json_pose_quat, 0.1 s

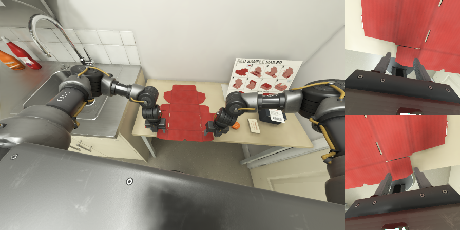R 439 -170 39, 0 7 -100, 10 -99 -7, 60. L 406 151 38, 1 -7 -100, 10 -99 7, 60. Base. Camera 117 12 697, 54 10 -84, 18 -98 0
{"right": {"position": [0.439, -0.170, 0.039], "rotation": [0.034, -0.998, -0.052, -0.001], "gripper": 0.060}, "left": {"position": [0.406, 0.151, 0.038], "rotation": [0.033, 0.998, 0.051, 0.003], "gripper": 0.060}, "base": [0.000, 0.000, 0.000]}

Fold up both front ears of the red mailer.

{"right": {"position": [0.436, -0.174, 0.037], "rotation": [0.034, -0.998, -0.052, 0.002]}, "left": {"position": [0.402, 0.155, 0.038], "rotation": [0.033, 0.998, 0.051, 0.000]}}
